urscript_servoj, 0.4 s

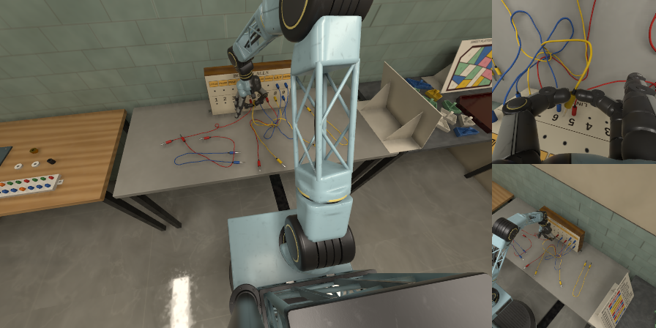R joints -1 34 11 97 -25 53 -67, 754 43 148, 4 -23 -97, -5 97 -23, 7, tips 0 -18 157, 30 103 174, 0 12 160, -30 94 177. Torso joints 494. Base. Camera 9 194 781, 52 -8 -85, -14 -99 0
servoj([-0.0130, 0.5859, 0.1953, 1.6871, -0.4378, 0.9264, -1.1748])
rq_move(243)
set_thumb([0.000, -0.018, 0.157])
set_index([0.030, 0.103, 0.174])
set_middle([0.000, 0.012, 0.160])
set_ring([-0.030, 0.094, 0.177])
set_torso([0.494])
set_base([0.000, 0.000, 0.0000])

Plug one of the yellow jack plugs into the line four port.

servoj([-0.0809, 0.7287, 0.2138, 1.6013, -0.5652, 0.9119, -1.3101])
rq_move(255)
set_thumb([0.000, -0.005, 0.150])
set_index([0.030, 0.108, 0.170])
set_middle([0.000, -0.008, 0.148])
set_ring([-0.030, 0.094, 0.176])
set_base([0.000, 0.000, 0.0002])
